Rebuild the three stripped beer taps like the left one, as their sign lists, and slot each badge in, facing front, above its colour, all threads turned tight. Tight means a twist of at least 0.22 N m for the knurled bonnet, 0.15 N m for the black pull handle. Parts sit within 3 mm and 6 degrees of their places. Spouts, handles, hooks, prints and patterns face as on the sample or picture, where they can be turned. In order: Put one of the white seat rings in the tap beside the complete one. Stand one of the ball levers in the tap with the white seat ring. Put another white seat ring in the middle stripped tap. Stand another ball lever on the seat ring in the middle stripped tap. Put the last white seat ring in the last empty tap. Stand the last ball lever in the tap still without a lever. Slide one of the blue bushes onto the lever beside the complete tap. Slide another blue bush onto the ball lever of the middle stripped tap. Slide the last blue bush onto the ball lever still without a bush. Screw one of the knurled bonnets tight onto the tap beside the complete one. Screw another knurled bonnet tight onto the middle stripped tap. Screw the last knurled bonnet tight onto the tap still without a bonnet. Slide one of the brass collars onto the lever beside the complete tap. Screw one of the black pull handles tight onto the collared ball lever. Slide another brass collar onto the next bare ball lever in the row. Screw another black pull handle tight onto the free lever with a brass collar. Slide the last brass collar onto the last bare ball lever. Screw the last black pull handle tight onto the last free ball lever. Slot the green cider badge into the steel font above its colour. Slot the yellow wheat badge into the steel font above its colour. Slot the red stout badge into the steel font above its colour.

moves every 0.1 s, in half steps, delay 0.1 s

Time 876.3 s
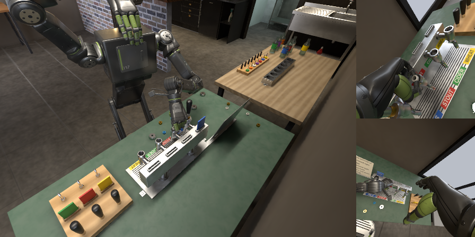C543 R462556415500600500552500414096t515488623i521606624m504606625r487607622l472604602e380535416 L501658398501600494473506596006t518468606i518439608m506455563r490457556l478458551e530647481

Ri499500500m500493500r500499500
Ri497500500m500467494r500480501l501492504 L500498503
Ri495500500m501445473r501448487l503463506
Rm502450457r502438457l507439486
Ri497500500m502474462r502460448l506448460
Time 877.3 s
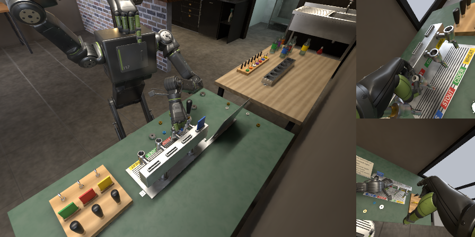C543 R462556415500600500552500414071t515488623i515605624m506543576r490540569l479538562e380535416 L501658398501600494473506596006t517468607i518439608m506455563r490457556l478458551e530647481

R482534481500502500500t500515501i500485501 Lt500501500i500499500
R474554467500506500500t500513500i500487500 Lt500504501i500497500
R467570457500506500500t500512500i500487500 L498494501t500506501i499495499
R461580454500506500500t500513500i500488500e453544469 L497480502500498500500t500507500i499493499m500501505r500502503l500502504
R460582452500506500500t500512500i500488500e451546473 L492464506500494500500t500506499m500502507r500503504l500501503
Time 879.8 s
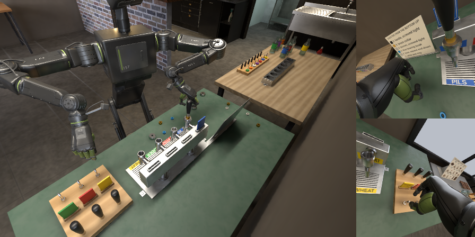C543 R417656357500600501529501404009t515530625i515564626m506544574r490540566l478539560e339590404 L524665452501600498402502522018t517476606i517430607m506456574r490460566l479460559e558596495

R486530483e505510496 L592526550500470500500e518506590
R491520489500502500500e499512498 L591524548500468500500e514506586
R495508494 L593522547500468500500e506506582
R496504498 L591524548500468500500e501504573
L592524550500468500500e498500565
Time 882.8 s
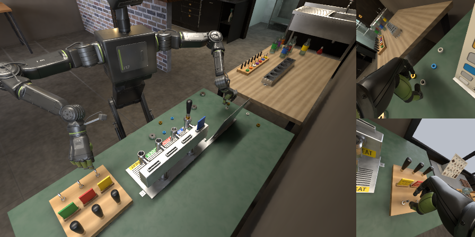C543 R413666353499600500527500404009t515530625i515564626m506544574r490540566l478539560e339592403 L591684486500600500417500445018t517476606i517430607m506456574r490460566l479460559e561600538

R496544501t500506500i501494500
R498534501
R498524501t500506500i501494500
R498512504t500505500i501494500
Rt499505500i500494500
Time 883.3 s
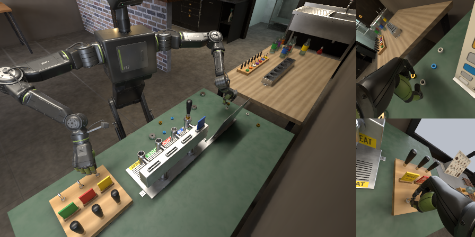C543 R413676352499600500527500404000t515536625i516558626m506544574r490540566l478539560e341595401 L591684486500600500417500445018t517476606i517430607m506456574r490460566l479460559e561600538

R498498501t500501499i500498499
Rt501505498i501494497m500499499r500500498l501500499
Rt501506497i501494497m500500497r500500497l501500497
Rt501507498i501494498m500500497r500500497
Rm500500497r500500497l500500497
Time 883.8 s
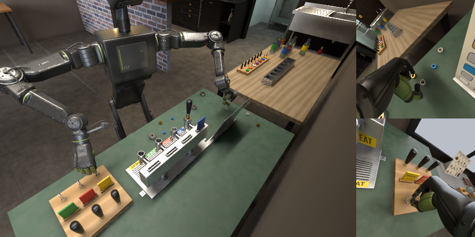C543 R413676353499600500527500404000t515537624i516556625m506544572r490540564l479539558e341595401 L591684486500600500417500445018t517476606i517430607m506456574r490460566l479460559e561600538

Rm500500497r500500497
Ri501493498m500500497r500500497l500501498
hold
Rm500500498r500501498l500501498
hold
R498494501
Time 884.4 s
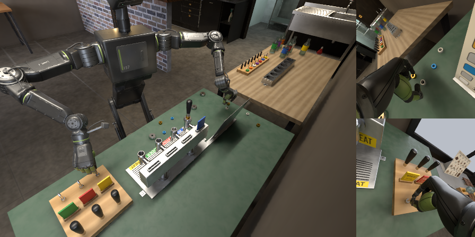C543 R413676353499600500527500404000t515537624i516555626m506544567r490541560l478540554e341595401 L591684486500600500417500445018t517476606i517430607m506456574r490460566l479460559e561600538

R498478501
R500462503
R505448506
R516442510
R536436520
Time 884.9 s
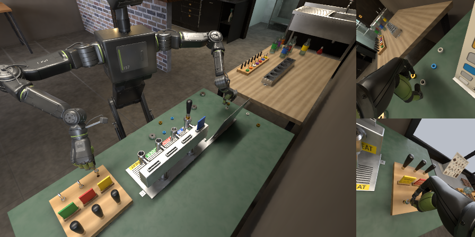C543 R414668353500600500527500404000t515537624i516555626m506544567r490541559l478540554e339594403 L591684486500600500417500445018t517476606i517430607m506456574r490460566l479460559e561600538

R557430531
R571430539
R573434542
R575436543
R579438545e572454469
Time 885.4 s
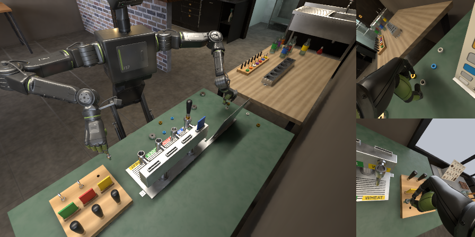C543 R431650362500600500527500404000t515537624i516555626m506544567r490541559l478540554e348588397 L592685486500600500417500445018t517476606i517430607m506456574r490460566l479460559e561600538

R580442544
R581448545
R583454547
R585458547
R589466549
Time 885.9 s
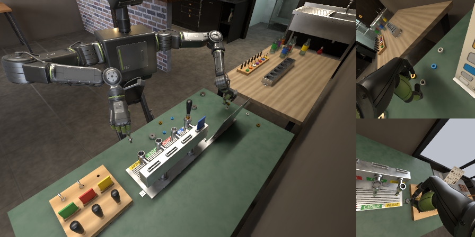C543 R455636374500600500527500404000t515537624i516555626m506544567r490541559l478540554e369577390 L592685486500600500417500445018t517476606i517430607m506456574r490460566l479460559e561600538

R589474549e603470498
R591482551e606474506
R589490549
R587498549
R580502544
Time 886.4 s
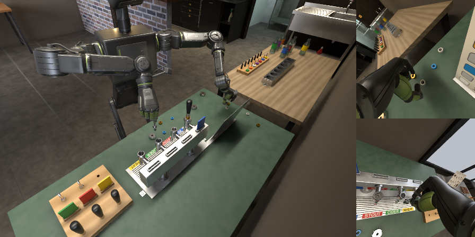C543 R481631387500600500527500404000t515537624i516555626m506544567r490541559l478540554e398569390 L592685486500600500417500445018t517476606i517430607m506456574r490460566l479460559e561600538

R571504539
R559508533502500499500
R545512528
R532514521
R519514511
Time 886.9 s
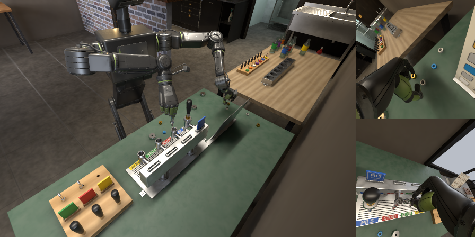C543 R498633396500600501527501404000t516537624i516555626m506544567r490541559l478540554e419571395 L592685486500600500417500445018t517476606i517430607m506456574r490460566l479460559e561600538

R507514505
hold
Rt499506498m500500499r500501500
R497498500
hold
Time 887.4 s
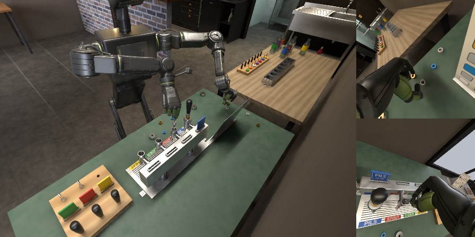C543 R500636397500600500527500404000t515537624i516555626m506544567r490541559l478540554e422572396 L592685486500600500417500445018t517476606i517430607m506456574r490460566l479460559e561600538

hold
hold
hold
hold
R496496501
hold
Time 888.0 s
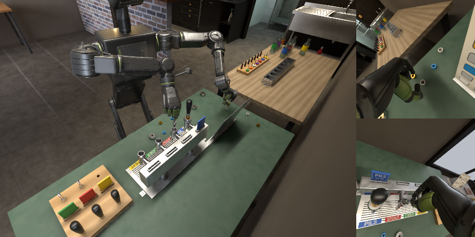C543 R500636397500600500527500404000t515537624i516555626m506544566r490542559l478540554e422573396 L592685486500600500417500445018t517476606i517430607m506456574r490460566l479460559e561600538

R496496501
hold
hold
hold
hold
hold
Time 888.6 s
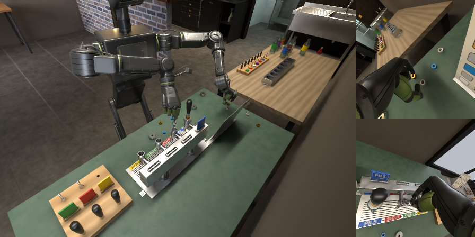C543 R500636397500600500527500404000t515537624i516555626m506544566r490542559l478540554e422572396 L592685486500600500417500445018t517476606i517430607m506456574r490460566l479460559e561600538

R497498500499496498500t501506499
R496500498496488498500
R495500497496482498500
R493498495496480498500
R495502497496484498500
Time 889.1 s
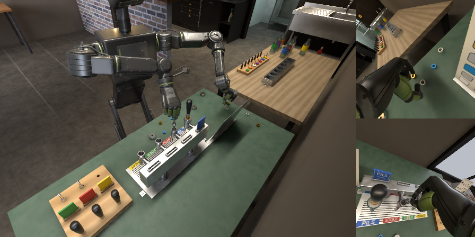C543 R500636396501600498536498407000t515537625i516555626m506544566r490542559l478540554e420573395 L592685486500600500417500445018t517476606i517430607m506456574r490460566l479460559e561600538

R497506500
R497508502
R497508502
R497510500
R497510500
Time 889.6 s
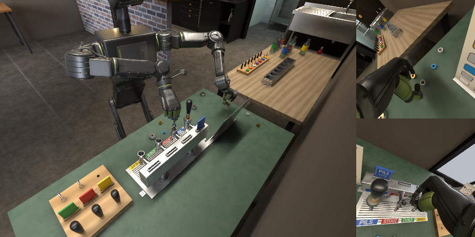C543 R500639396502600497541496409000t515537625i516555626m506544566r490542559l478540554e418574394 L592685486500600500417500445018t517476606i517430607m506456574r490460566l479460559e561600538

R496508501
R497508502
R498508501
R498508501
R496510501
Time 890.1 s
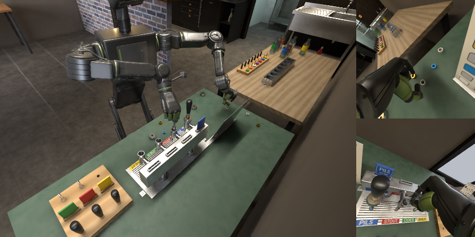C543 R500642396502600497541496409000t515537625i516555626m506544566r490542559l478540554e419575393 L592685486500600500417500445018t517476606i517430607m506456574r490460566l479460559e561600538

R496510501
R497508500
R497508500
R496510501
R497510502
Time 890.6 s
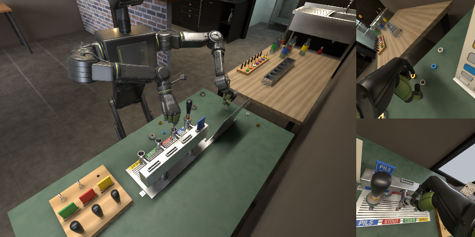C543 R500645396502600497541496409000t515537625i516555626m506544566r490542559l478540554e419577393 L592685486500600500417500445018t517476606i517430607m506456574r490460566l479460559e561600538

R498508501
R497508500
R496506501
hold
hold
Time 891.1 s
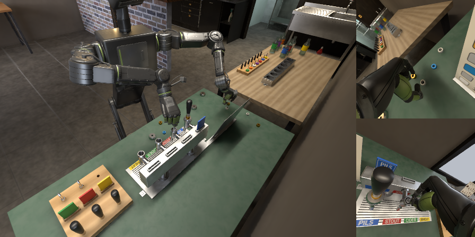C543 R500648396502600497541496409000t515537625i516555626m506544566r490542559l478540554e420579393 L592685486500600500417500445018t517476606i517430607m506456574r490460566l479460559e561600538

hold
Rt500503499i500497499 L496514501
Rt500501500i500499500 L494530502
Rt500498500i500502500 L495538504
R497494500t500496500i500504500 L497538502
R498480501t500492499i499508499m500500502r500500502l500500501 L496536501
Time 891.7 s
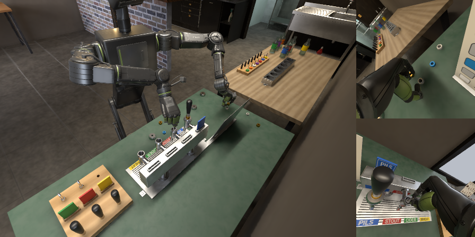C543 R500648396502600497541496409000t515536625i516557626m506544566r490542559l478540554e420579393 L591690486500600500417500445018t517476606i517430607m506456574r490460566l479460559e561602536

R498464501t500494500r500498503l500499504 L496530501t500495500i500505500
R497456500t500497500i499504500m500500502r500498503 L497520502
R496458501m500500502r500498503l501499504 L497512500i500505500
R496468501t500501500m500500502r500500502 L497506500t500498500i500505500
R497478500i500499500m500500502r500500502 Li500505500
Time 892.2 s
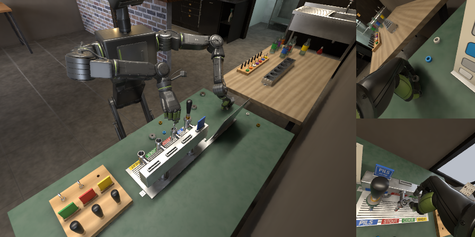C543 R500639396502600497541496409010t515529625i515564626m506544569r490540563l478539558e418574393 L591698486500600500417500445011t517472606i517435608m506456574r490460566l479460559e562604533

R497488500m500500502l500500501 Lt500498500i500504500
Rm500500502r500500502 Lt500497500i500505500
Rm500500502 Lt500500499i500501500
Rm500500502 Lt501498499i501503499m500500499r500500499l500500499
Rm500500502 Lt501495498i501504498m500500497r500500497l500500497
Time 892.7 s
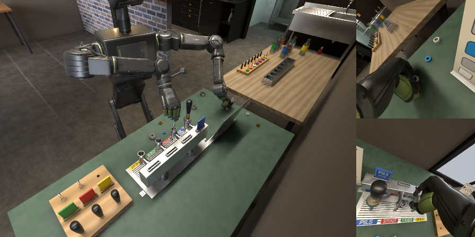C543 R500637396502600497541496409008t515530625i515563626m507544572r490540566l479539560e418573394 L591698486500600500417500445007t517470607i518439608m506456574r490460566l479460559e562605533

Li501505498
Lt500494498i501507498m500500497r500500497
Lm500500497r500500497l501499498
R494498499 L497494500i501507497m500500497l501499498
R480502490502502499500 L496478498m500500497r500500497l500499498
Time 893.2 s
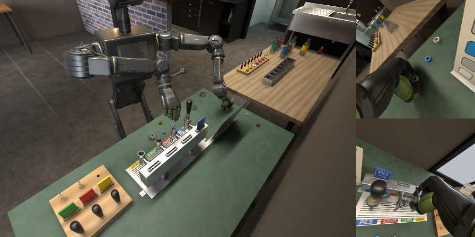C543 R500637396502600497541496409008t515530625i515563626m507544574r490540566l479539560e418573394 L591698486500600500417500445006t518469606i518439608m506456570r490460562l479460556e562605533

R460508478502504499500 L494458492500504500500
R436514464500506500500 L485438471500506500500m500500497r500499497l500500498
R419518455500508500500e431502480 L477426452500510500500e503476488
R412520449500508500500 L472424438500518500500m500500497l500499498
R410520446500510500500 L469424431500528500500m500499498r499499498
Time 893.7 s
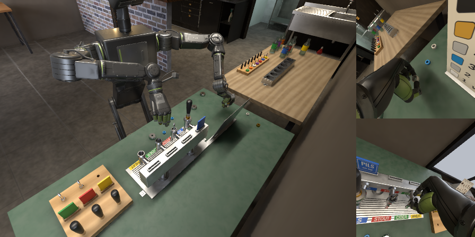C543 R487640389502600497537497407008t515530625i515563626m507544574r490540566l479539560e406574390 L588687480500600500414500449006t518468606i518439608m506456565r490459558l479459553e562601533

R409522449501510502500i500501500 L467428429500530500500
R411520451501508502500 L469428428500526500500
R409520449500508500500 L468428426500524500500
R408520448500510500500 L465428423500524500500e501470453
R411522448501510502500 L465428423500524500500
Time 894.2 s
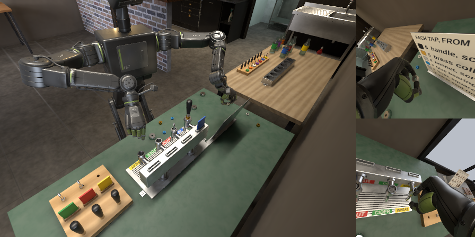C543 R463646375501600498529498404009t515530625i515564626m507544574r490540566l479539560e381578387 L580667460500600500404500472006t518468606i518439608m506455563r490458556l478458551e563595526

R410522446501510502500e421516516 L465428423500522500500
R410520446500510500500 L465428423500522500500
R409520449500510500500 L465428423500524500500
R409520449500508500500 L464430424500524500500
R411520448500508500500 L460434422498524501500
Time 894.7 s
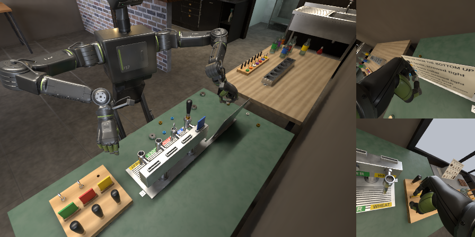C543 R438653360501600499520499402009t515530625i515564626m507544574r490540566l479539560e358584392 L572648439500600500400500493006t518468606i518439608m506455563r490458556l478458551e561587511

R411520448501510502500 L452440423498524501500e482468441
R412520449501510502500 L445446424500526500500e477468439
R416520451500508500500 L436458428500526500500e475474439
R421520455500508500500 L427468430498526501500
R433514463500508500500 L420478433497528500500
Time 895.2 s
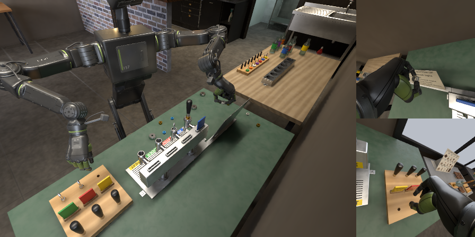C543 R413659346500600500512500401009t515530625i515564626m507544574r490540566l479539560e342590401 L558633417500600501401500517006t518468606i518439608m506455563r490458556l478458551e556579495

R448510472498506501500 L415490440499528498500
R464504480498504501500 L411502445500526500500e466496440
R479502489 L408512450498524501500e464500442
R492500496 L407518459498524501500e464504444
L405524463498524501500e462510446
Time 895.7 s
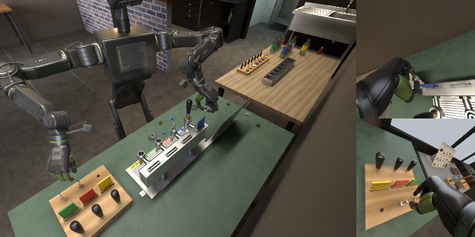C543 R400662339500600500507500400009t515530625i515564626m507544574r490540566l479539560e337593405 L534631400500600500409500541006t518468606i518439608m506455563r490458556l478458551e547578478

L404528466500522500500e460516445
R501496504 L404532466500522500500e455516446
L406530464498524501500e452514449
L411530468498526501500
L421528473498526501500
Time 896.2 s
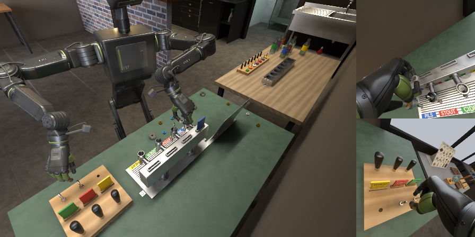C543 R400663338500600500507500400009t515530625i515564626m507544574r490540566l479539560e337593405 L507640389500600500420500560006t518468606i518439608m506455563r490458556l478458551e535581464

L430528476500524500500
L438526480500518500500
L445526482498512501500
L458524485498508501500
L470524491e475510484
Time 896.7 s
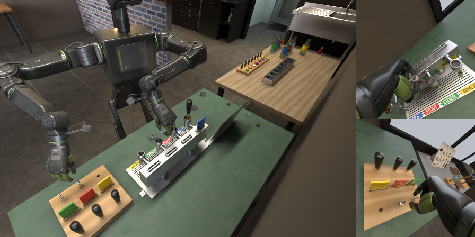C543 R400662338500600500507500400009t515530625i515564626m507544574r490540566l479539560e337593405 L487649381500600500434500575006t518468606i518439608m506455563r490458556l478458551e524588454

L482520496500504500500
L490512500
L498506501
hold
hold
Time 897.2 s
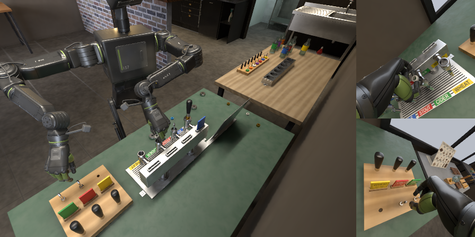C543 R400662338500600500507500400009t515530625i515564626m507544574r490540566l479539560e337593405 L483653380500600501436500577006t518468606i518439608m506455563r490458556l478458551e521589452

hold
hold
hold
R502496503 L502496506
R504496505
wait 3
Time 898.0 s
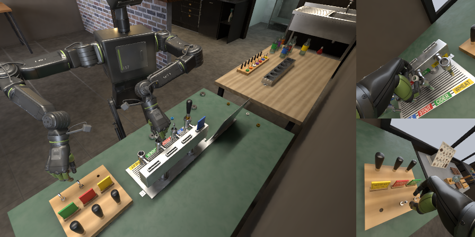C543 R400662339500600500507500400009t515530625i515564626m507544574r490540566l479539560e337593405 L484653380500600501436500577006t518468606i518439608m506455563r490458556l478458551e522589452

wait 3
L504508502496500498500
L505516503492500496500
L507518505493500498500
L504514505496500498500
L502512503
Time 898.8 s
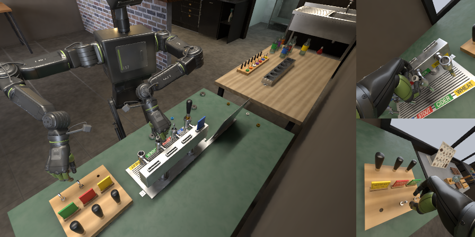C543 R400662339500600500507500400009t515530625i515564626m507544574r490540566l479539560e337593405 L485656380502600496436504577006t518468606i518439608m506455563r490458556l478458551e522590453

L500512503
hold
hold
hold
R501514504 Lt500498499i501504498r500499500
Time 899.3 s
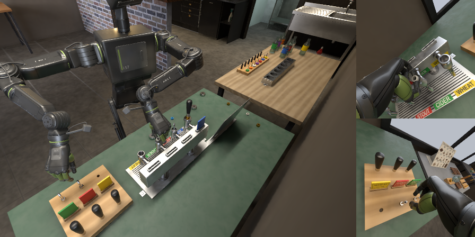C543 R400662339500600500507500400009t515530625i515564626m507544574r490540566l479539560e337593405 L484658380502600496436504577006t518468606i518439608m506455563r490458556l478458551e522592452

R499530506 Lt500499500i500501500r500500499
R499538506 Lt500502500i500498500r500501500
R499538506 L500496503t500505500i500496500r500501500
R499536506 L500484503t499507499i499493499m500501503r500501502l500501501
R500532503t500506500i500494500 L501472504t499505500m500501506r500501504l500500503
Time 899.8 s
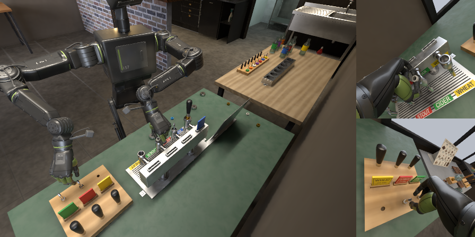C543 R400672339499600500507500400009t515530625i515564626m507544574r490540566l479539560e338594404 L484658380502600496436504577011t518472607i518436608m506455563r490459556l478458551e522592452

R500522503 L501466504t500502500m500501507r500501507l500501504
R501512504t500506500i501494500 L501466504m500500506
R501504504t500506500i501494500 L500474503t500499500m500500505l501503504
R501500502t500505500i501494500 L500482503r500500502l501502503
Rt500502499i500497499 Lr500500502l501501503
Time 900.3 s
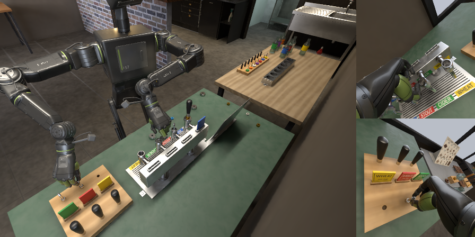C543 R400676339500600500507500400000t515537625i516557627m507544574r490540566l479539560e340596402 L484650380502600496436505577016t517475606i517431608m506457573r490460564l479461558e523588453

Rt501506497i501494497m500500499r500501499l500500499 Lr500500502
Rt501507497i501494497m500500497r500500497l500500497
Rt501508498i501493498l501500497
Rt501507498m500500497r500500497
Rm500500497r500500497l501501498
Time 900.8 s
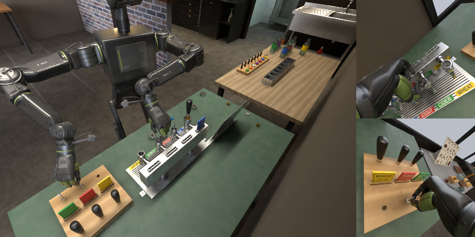C543 R400677339500600500507500400000t515538624i516556626m507544571r491540563l479539557e340596402 L484650380502600496436505577016t517475606i517431608m506457574r490460566l479461559e523588453

hold
Rm500500497r499501498l500501498
hold
hold
R500478503r500501499l500500499 L509482518t500502500i500499500e508484507
R501460504 L518466536e526474520
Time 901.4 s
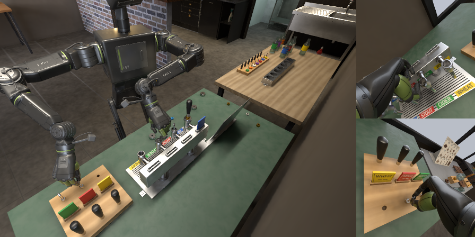C543 R400677339500600500507500400000t515538624i516556626m507544567r490541560l479540554e340596402 L484650380502600496436505577016t517475606i517431608m506457574r490460566l479461559e523588453

R506446508 L528448555t500501500e543466535
R513442510 L533436568e546460543
R535434518 L538430574e552456553
R553430529 L538430574e547456557
R566430535 L542432576
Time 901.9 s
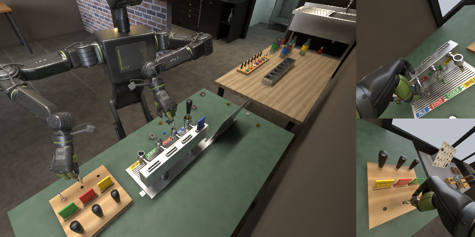C543 R403663341500600500507500400000t515538624i516556626m507544567r490541559l478540554e338593404 L492636395502600496436505577018t517476606i517430608m506457574r490460566l479461559e534578464

R571432536 L545434577503500500500
R574432539 L550438577
R575436540 L556442578
R578440541 L562448576e545484589
R582444543 L566454575e542490596
